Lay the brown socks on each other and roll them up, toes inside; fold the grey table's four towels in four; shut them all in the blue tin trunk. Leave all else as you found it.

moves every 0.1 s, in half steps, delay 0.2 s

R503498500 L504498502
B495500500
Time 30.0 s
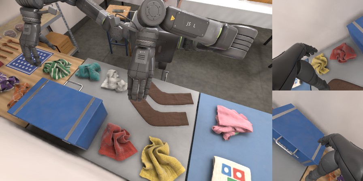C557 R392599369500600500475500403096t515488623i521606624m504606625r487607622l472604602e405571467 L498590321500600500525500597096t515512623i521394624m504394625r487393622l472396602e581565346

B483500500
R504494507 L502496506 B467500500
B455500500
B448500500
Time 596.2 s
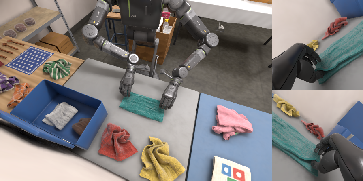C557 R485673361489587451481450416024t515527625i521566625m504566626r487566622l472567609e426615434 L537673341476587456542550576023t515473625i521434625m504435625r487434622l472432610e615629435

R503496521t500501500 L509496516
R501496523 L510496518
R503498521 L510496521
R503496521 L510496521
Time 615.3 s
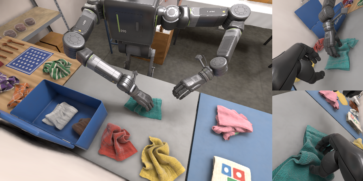C557 R510675344500600500595500467055t515511624i521581625m505581625r488577622l472580610e423597382 L554642344466593485585538537030t515476625i521431625m504431625r487430622l472429610e626583423

R504500499m500506500e506518500
R504500499t500495500i500505500m500506500r500505500l501503500e504518502
R504500499t500497500l500503500e504518502
R506500500t500499500i500501500m500504500r500501500l500501500e504518502
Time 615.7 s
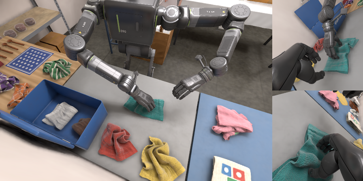C557 R511675343500600500594500467068t515505623i521588625m504587625r488583622l473585610e423599382 L554642344466593485585538537030t515476625i521431625m504431625r487430622l472429610e626584423

R504500499t500502500i500499500m500501500e504516502
R504500499t500501501r500503500l500503499e504516502
R504500499i500500501m500499501r500505500l500505499e507518502
R504500499l500505499e507516502
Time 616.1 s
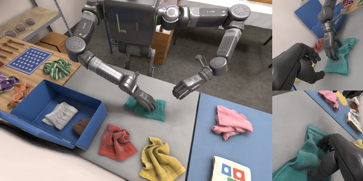C557 R512675343500600500594500467073t515503624i521590625m504591625r488585622l473587610e423602382 L554642344466593485585538537030t515476625i521431625m504431625r487430622l472429610e626584423

Re506510500
Rt500502500i501501500
Rm500501500
hold
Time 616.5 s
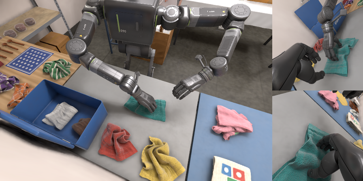C557 R513675343500600500594500467073t515502624i520590626m504589625r488590622l473592608e423605383 L554642344466593485585538537030t515476625i521431625m504431625r487430622l472429610e626584423

hold
R497500503t500503500m500499500r500496500l500496501
Rt500510500i500496500m500497500r500494500l500494501
R494500502t501520499i500490500m500494499
R493500504t502529496i499484499m500491499r500496500l500497500
R493500504t501525496i499485499m500490499r500494500l500495500
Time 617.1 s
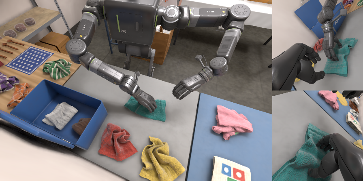C557 R513675343500600500594500467068t515506624i521590626m504589625r488587622l473588609e423605383 L554642344466593485585538537030t515476625i521431625m504431625r487430622l472429610e626584423

R493500504t501513498i500490499m500491500r500493500l499495500
R491500502t500499501i500498500m500496501r500496500l500496500
Rt499488503i500502501m500499501
R494500502t498481503i500507501m500503501r500502500l500502500
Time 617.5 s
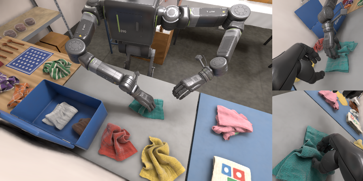C557 R512675343500600500594500467026t517534621i521573625m504577624r488579622l472581609e422605383 L554642344466593485585538537030t515476625i521431625m504431625r487430622l472429610e626584423

R493500504t499487501i501502500m500499500r500499500l500498500
Rt499489501i501503500m500500501r500500499l500499500
R494502502t500495500i501500500m500498500r500498500l500498500
R493500504m500498500l500499500
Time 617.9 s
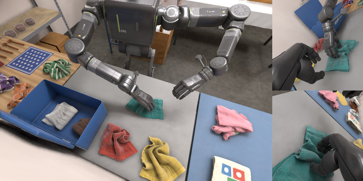C557 R511675343500600500594500467044t515519624i521577626m504579625r488579622l472581609e421605383 L554642344466593485585538537030t515476625i521431625m504431625r487430622l472429610e626584423

R493500504t500505500i500498500r500495500l500494500
R493502504t501515498i499493499m500497499r500495500
R493502504t502525495i499488498m500495498
R493500504t502528492i499485497m500492498r500497500l500498500
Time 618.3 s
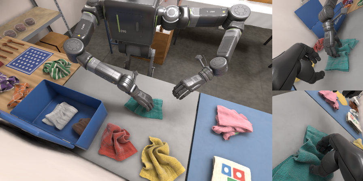C557 R510675344500600500594500467047t515515624i522577625m504577625r488576622l472578609e420604383 L554642344466593485585538537030t515476625i521431625m504431625r487430622l472429610e626584423

R494500502t502520494i500488498m500492499r500496500l500496500
R494500502t501511497m500493500r500495500l500495500
R494500502t501508498m500494500r500494500l500495500
R494500502t500507498r500494500l500496500
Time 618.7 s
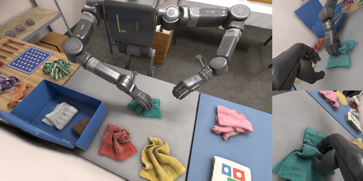C557 R509675344500600500594500467016t516538621i521567624m504570624r488571622l472572609e419604384 L554642344466593485585538537030t515476625i521431625m504431625r487430622l472429610e626584423

R493500504t500506499l500496500
R493500504i500492499r500496500
R493500504t500510497i500491498m500495499
R494500502t501516494i499488496m500493498r500497499l500499500
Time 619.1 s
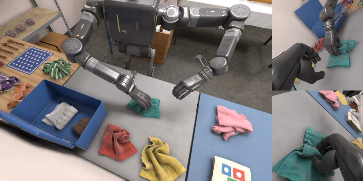C557 R508675345500600500594500467016t516536622i521566625m504568624r488566622l472566609e418604384 L554642344466593485585538537030t515476625i521431625m504431625r487430622l472429610e626584423

R493500504t501517493i499487496r500497499l500498500
R491500502t501518493i500486496m501493498r500497499
R491500502
R494500502t502518493m501493498r500496499
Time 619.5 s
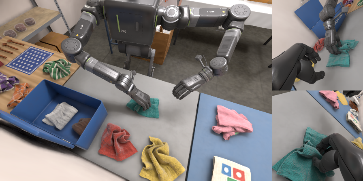C557 R508675345500600500595500467014t516537622i520566625m504566624r487565622l472564609e417604384 L554642344466593485585538537030t515476625i521431625m504431625r487430622l472429610e626584423

R495500504t501519493i499486496m500492498
R494500502l500499500
R493500504t501519492i499485495
Rt501520491i499484495m500491497r500496500l501498500
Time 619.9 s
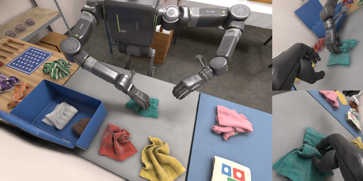C557 R507675345500600500594500467013t517537622i521565625m504566625r487564622l472563609e416604384 L554642344466593485585538537030t515476625i521431625m504431625r487430622l472429610e626584423

hold
Rt502520492
Rr501496499
hold
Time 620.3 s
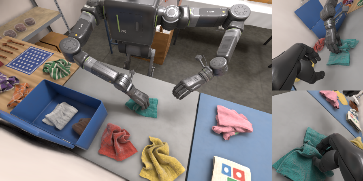C557 R506675345500600500595500467013t516537622i520565625m504565625r487563623l473561609e415604384 L554642344466593485585538537030t515476625i521431625m504431625r487430622l472429610e626584423

hold
R498498501
R498496501
R498492501t502521491i500484495
R498486501
R498480501r500497499
R500478500
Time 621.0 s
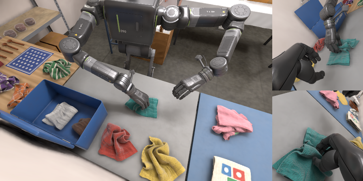C557 R506674345500600500595500467013t516537622i521565625m504565625r487561622l473561609e415604384 L554642344466593485585538537030t515476625i521431625m504431625r487430622l472429610e626584423

R500480500l500499500
R498480501m501491497
R496476501498500501500
R496474501500500503500i499484495
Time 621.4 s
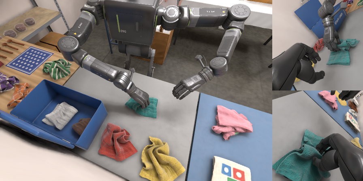C557 R506670345500600500594500467013t516537622i521565625m504565625r487561622l473560609e415601384 L554642344466593485585538537030t515476625i521431625m504431625r487430622l472429610e626584423

R494470502502500506500
R493468504503500510500t502522491
R491464502505500512500r500497499e513462494
R491464502505500512500i500484495m500491497
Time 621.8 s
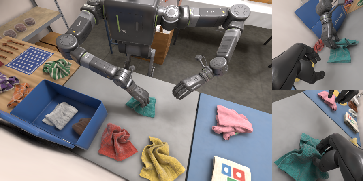C557 R505665345497600501594503467012t516537623i521564625m504564625r487561622l473560609e414599384 L554642344466593485585538537030t515476625i521431625m504431625r487430622l472429610e626584423

R489464502505500512500l500499500
R489464502505500515500t502523490i499484495
R489462502505500515500t502524490
R490462503503500513500
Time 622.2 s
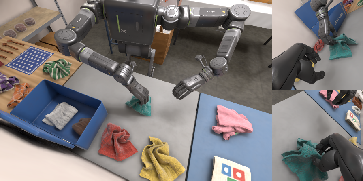C557 R503658346487599505594514468012t516536623i521563625m504563625r487559622l473559609e417590383 L554642344466593485585538537030t515476625i521431625m504431625r487430622l472429610e626583423

R489464502505500512500i500484495m501491497r501497500
R489464502506500513500l500499500
R489464502506500513500t502526489
R490464503503500513500
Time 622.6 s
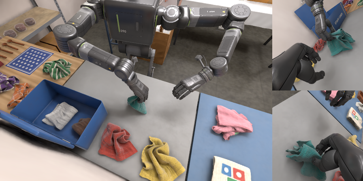C557 R500651346478597508592523468012t517535624i521562625m504562625r488558622l473559609e419585383 L554642344466593485585538537030t515476625i521431625m504431625r487430622l472429610e626583423

R490466503503500513500
R491468502505500512500
R494476502504500507500i499484495e516478500
R494484502502500506500
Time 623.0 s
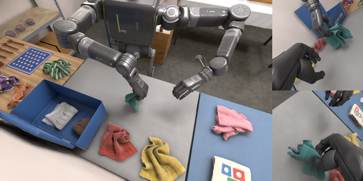C557 R498645346471595510590531469012t517535624i522562625m505562625r488558622l473558609e421581382 L554642344466593485585538537030t515476625i521431625m504431625r487430622l472429610e626583423

Rm500491497r500498499l500499500
Rt502528488i498485494r500497499
hold
hold
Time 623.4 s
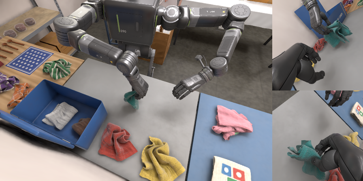C557 R498642347468594512589534469012t517534624i522561626m504561625r488558622l473558609e423578383 L554642344466593485585538537030t515476625i521431625m504431625r487430622l472429610e626584423

Ri499484494
hold
R499498498
hold
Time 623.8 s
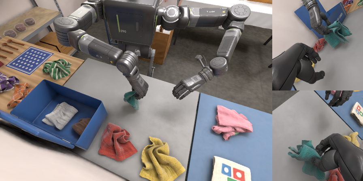C557 R498642347468594512589534469012t516534624i520561625m504561625r487557622l473557609e423578383 L554642344466593485585538537030t515476625i521431625m504431625r487430622l472429610e626584423

hold
hold
hold
hold
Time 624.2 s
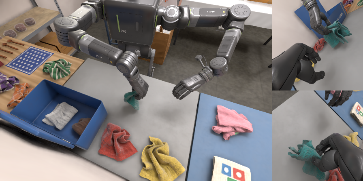C557 R498642346468594512589534469012t516534624i520561625m504561625r487557622l473557609e423578383 L554642344466593485585538537030t515476625i521431625m504431625r487430622l472429610e626584423

hold
R500500503497500497500
R501502502498500494500
R504506502495500488500
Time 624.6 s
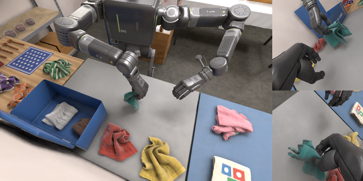C557 R498642346468594511589534469012t516534624i520561625m504561625r487557622l473557609e423578383 L554642344466593485585538537030t515476625i521431625m504431625r487430622l472429610e626584423

R506510500494500484500
R508514501493500480500
R510514499493502480500i500484494
R511514501492502478500
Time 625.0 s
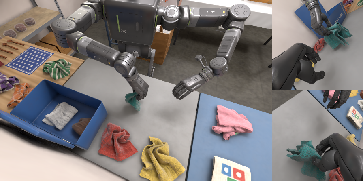C557 R500645346478597507592523468012t516535624i520562626m504562626r487557622l473557609e418581383 L554642344466593485585538537030t515476625i521431625m504431625r487430622l472429610e626584423

R510514499492500478500
R508516501493500480500t502527489
R508516501494500481500
R507516502495500485500
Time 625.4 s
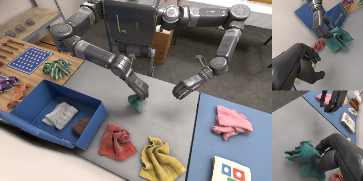C557 R502648345491600503594510467012t516536623i521563626m504563626r487558622l473557609e414585384 L554642344466593485585538537030t515476625i521431625m504431625r487430622l472429610e626584423

R504514502497500490500
R503516500e500508500
R501516502
R501516502499500498500m500489495
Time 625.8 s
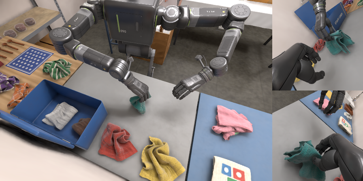C557 R504651345500600500594501467011t516537623i521564626m504563626r487558622l473557609e411591384 L554642344466593485585538537030t515476625i521431625m504431625r487430622l472429610e626584423

R500516503
R500518503
R498516501
R500514500
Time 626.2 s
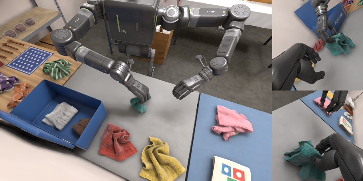C557 R505656345500600500594500467011t516537623i521564626m503563626r487558622l473557609e412593384 L554642344466593485585538537030t515476625i521431625m504431625r487430622l472429610e626584423

R500514500
R500510500
R498506501
hold
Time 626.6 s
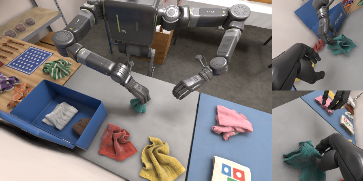C557 R505658345500600500594500467011t516537623i521564626m503563626r487558622l473557609e412594384 L554642344466593485585538537030t515476625i521431625m504431625r487430622l472429610e626584423

hold
hold
hold
R498494501 Lt500501500m500499500l500499500
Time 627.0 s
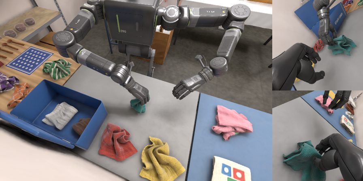C557 R505659345500600500594500467011t516537623i521564626m503563626r487558622l473557609e412595384 L554642344466593485585538537030t515476625i521431625m504431625r487430622l472429610e626584423

R497490500 L497496500503498500500i500499500r500499500
R497482500500502500500 L495494497506496500500
R497478500500504500500 L493492495507496499500
R497470500 L492490494510494499500
R496466498499504498500 L492488494510492499500
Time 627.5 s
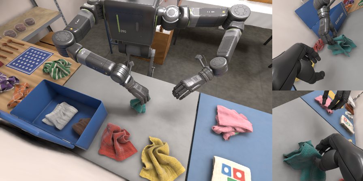C557 R505658345500600500594500467011t516537623i521564626m503563626r487558622l473557609e412594384 L554642344466593486584537539032t515477625i521430625m504430625r487429622l472428610e626584423

R496460498499506498500e500472500 L491488492511492498500
R494460500500506500500e498468501 L491486492513492500500
R494460500500504500500 L489486491513492500500
R495460497500504500500 L489488491513492500500
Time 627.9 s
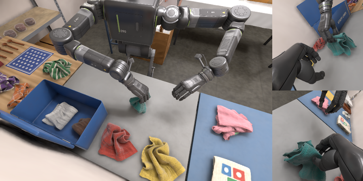C557 R504651344500600500593500464011t516537623i521564626m503563626r487558622l473557609e411590384 L552640342467594491582534546032t515477625i521430625m504430625r487429622l472428610e625584421

R493460495500508500500 L488488489513492500500
R490462495500512500500 L485488489514490501500
R485464492499516498500 L481488487515488505500
R480464489499520498500 L477488486516486510500
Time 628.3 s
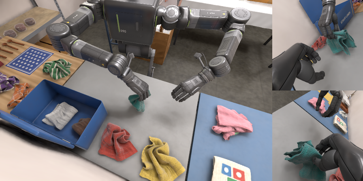C557 R503644344500600500592500460011t515537623i521563626m503563626r487558622l473557609e410585385 L551638340467594498580529553032t515477625i521430625m504430625r487429622l472428610e625585418

R473466484500524500500 L470488484516482513500
R470468481500530500500e489466509 L467488481517480514500
R469470479500532500500e492462509 L463490479517480517500
R469468479499534498500 L465490478517480517500
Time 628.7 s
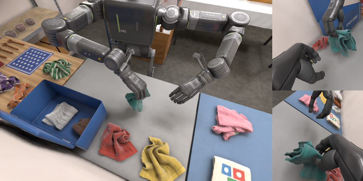C557 R500637341500600500586500448012t514537623i521563626m503563626r487558622l473557609e408580386 L546636337461592506572527564032t515477625i521430625m504430625r487429622l472428610e624588413

R469470479500534500500l500499500 L463490479517478517500
R466470479500534500500r501494498 L465490480517478517500
R466468479500534500500 L463490482517478517500
R468468478498534501500 L462490480517478517500
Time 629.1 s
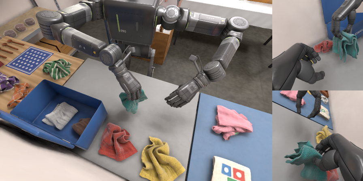C557 R494631336500600500571500430012t513536623i521563626m503563626r487559623l473557609e406573388 L539634333449586511559525577032t515477625i521430625m504430625r487429622l472428610e622592408

R468470478500534500500 L462490480518480518500
R468468478500534500500e504472507 L465490480518480518500
R466468479500534500500i499482494e505468509 L465490480517478517500
R467468481498534501500 L463490482517478517500
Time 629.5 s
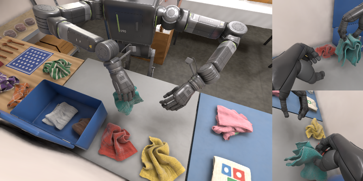C557 R487625331500600500553500415012t512536624i521563626m503563626r488558623l473556609e405568390 L531633328437577513543521588032t515477625i521430625m504430625r487429622l472428610e620595404

R467470481498534501500 L463490482517478517500
R468470478498534501500t507528488 L463490482517478517500
R469470479500532500500 L463492482519480516500
R470472481500532500500 L464490483517480517500
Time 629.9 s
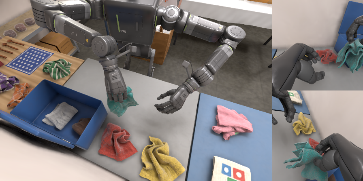C557 R481619327500600500531500405012t510535624i521561626m503563626r488559623l473556609e406562392 L524631324427567511527514595032t515477625i521430625m504430625r487429622l472428610e618598399

R473474484500528500500m501488495 L471492485515482514500
R478478487498522501500l500499500 L475492490513484512500
R483484493498516501500 L483494493509490508500
R489490496500512500500 L487496498505494506500
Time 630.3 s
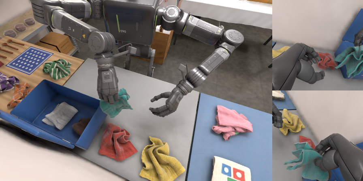C557 R474614321500600500508500400012t508535623i521561626m504563626r487559623l473556609e408559393 L516629319418556508512504599032t515477625i521430625m504430625r487429622l472428610e615600394

R493494498 L493498498503496503500
L496498501
hold
hold
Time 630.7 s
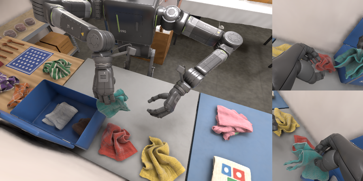C557 R473612320500600500501500400012t508535623i521560626m504563626r488559623l472555609e408558393 L514628318415553506508500600032t515477625i521430625m504430625r487429622l472428610e614601393

hold
hold
hold
B496500500
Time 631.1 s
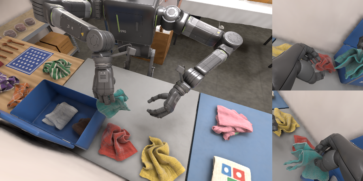C557 R473612320500600500501500400012t508535623i521560626m504563626r488559623l472555609e408558393 L514628318415553506507500600032t515477625i521430625m504430625r487429622l472428610e614601392

B485501500
B470502500
B457503501
B447503502
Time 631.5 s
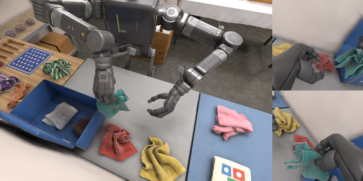C557 R473613321500600501501501400012t508535623i521560626m504563626r488559623l472555609e409558395 L514629319415553507507499600032t515477625i521430625m504430625r487429622l472428610e615601395

B441504501
Ri499484493 B440504501
B445503501
Ri499484494 B453503501
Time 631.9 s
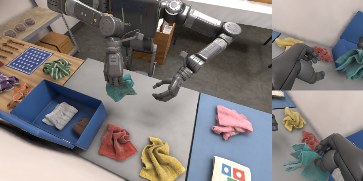C557 R481611344500600500502500400012t508535623i521560626m504563626r487559623l472555609e416557416 L522628342415553506507500600032t515477625i521430625m504430625r487429622l472428610e622600417

B463503501
B478501500
B491500500
hold
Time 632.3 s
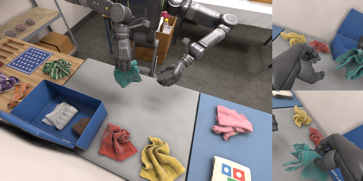C557 R488612364500600500502500400011t508535623i522560626m504563626r487559623l472555609e423558435 L529628362415553506507500600032t515477625i521430625m504430625r487429622l472428610e629601436

hold
hold
hold
hold
